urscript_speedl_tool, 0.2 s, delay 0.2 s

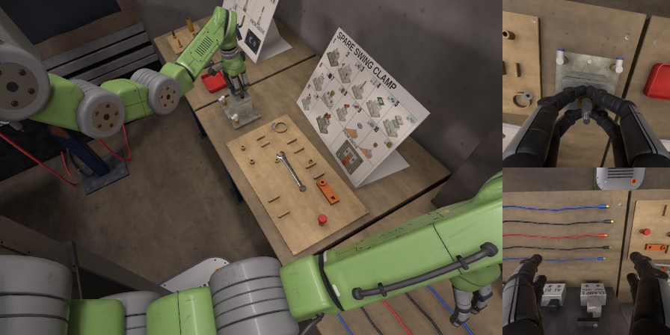R 233 547 118, 0 100 0, -46 0 89, 126, tips 18 -74 147, 18 74 147, -18 74 147, -18 -74 147. L -146 716 813, 0 100 0, -56 0 83, 0, tips 19 6 146, 18 -6 147, -18 -6 145, -18 7 146. Base. Camera 817, -11 83 54, 99 14 0

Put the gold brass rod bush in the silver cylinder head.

speedl(in_tool([0.000, -0.002, 0.001, 0.00, 0.00, 0.00]), a=5) # right
rq_move(0) # right
set_thumb([0.000, 0.000, 0.000]) # right
set_index([0.000, 0.000, 0.000]) # right
set_middle([0.000, 0.000, 0.000]) # right
set_ring([0.000, 0.000, 0.000]) # right
speedl(in_tool([0.000, 0.000, 0.000, 0.00, 0.00, 0.00]), a=5) # left
rq_move(255) # left
set_thumb([0.000, 0.000, 0.000]) # left
set_index([0.000, 0.000, 0.000]) # left
set_middle([0.000, 0.000, 0.000]) # left
set_ring([0.000, 0.000, 0.000]) # left
set_base([0.000, 0.000, 0.00])
